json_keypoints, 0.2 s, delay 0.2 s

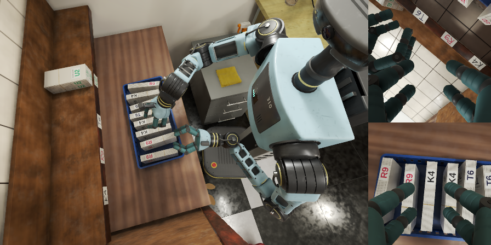R 514 18 207, 47 20 -86, 38 -92 0, 35, tips 19 -26 131, 19 26 131, -19 26 131, -19 -25 131. L 408 96 199, 99 2 12, 6 81 -58, 38, tips 19 28 131, 19 -27 131, -19 -27 131, -19 27 131. Base. Camera 374 262 857, 1 -34 -94, -100 -1 0
{"right": {"points": [457.3, -6.1, 309.5, 503.8, 43.1, 206.7, 524.7, -7.9, 206.5], "thumb": [18.6, -25.7, 131.1], "index": [18.6, 25.7, 131.2], "middle": [-18.6, 25.7, 131.2], "ring": [-18.6, -25.2, 131.2]}, "left": {"points": [289.4, 93.5, 184.5, 410.1, 119.6, 182.6, 406.8, 72.4, 216.2], "thumb": [18.6, 27.5, 131.2], "index": [18.6, -26.7, 131.2], "middle": [-18.6, -26.7, 131.2], "ring": [-18.6, 26.7, 131.2]}, "base": [0.0, 0.0, 0.000]}

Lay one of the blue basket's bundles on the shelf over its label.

{"right": {"points": [443.3, 113.8, 237.3, 492.3, 156.3, 132.7, 507.2, 103.0, 132.7], "thumb": [18.6, -25.8, 131.5], "index": [18.6, 26.0, 131.3], "middle": [-18.6, 26.0, 131.3], "ring": [-18.6, -25.5, 131.3]}, "left": {"points": [238.2, 125.7, 157.4, 353.4, 160.8, 184.6, 355.7, 103.1, 187.8], "thumb": [18.6, 27.2, 130.5], "middle": [-18.6, -26.6, 131.2], "ring": [-18.6, 26.6, 131.2]}, "base": [-0.2, 0.0, 0.000]}
